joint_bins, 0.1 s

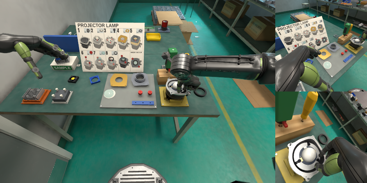R joints 95 40 -107 109 63 -98 132, 481 -229 96, 0 5 -100, 47 -88 -4, 9, tips 15 29 125, 15 64 125, 6 44 74, -10 40 66, -22 40 59. L joints 54 71 -26 100 111 -79 17, 440 293 287, -21 -54 -82, -93 36 1, 96, tips 15 12 123, 21 -106 124, 4 -106 125, -13 -107 122, -28 -104 102. Torso joints 398. Base. Head -1 51. Camera 99 0 553, 63 -1 -78, -2 -100 0

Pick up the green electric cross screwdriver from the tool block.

129 128 129 128 129 127 127 25 128 128 128 128 128 128 128 128 128 128 128 128 128 128 128 128 128 128 128 128 128 128 255 128 128 128 128 128 128 128 128 128 128 128 128 128 128 128 128 128 128 128 128 128
